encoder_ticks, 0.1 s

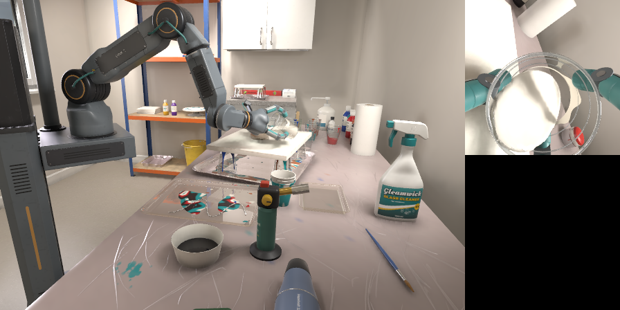R joints 47 55 104 108 75 -117, 641 -366 192, 98 -2 -21, 6 -92 38, 63, tips 0 -40 146, 34 19 146, -35 20 146. Torso joints 523. Camera -75 -1163 401, 51 81 -29, 84 -54 1
2583,2671,3229,3273,2900,715,63,0,-40,146,34,19,146,-35,20,146,523

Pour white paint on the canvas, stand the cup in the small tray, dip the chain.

2586,2689,3232,3269,2968,652,48,0,-31,144,22,13,143,-22,13,143,523
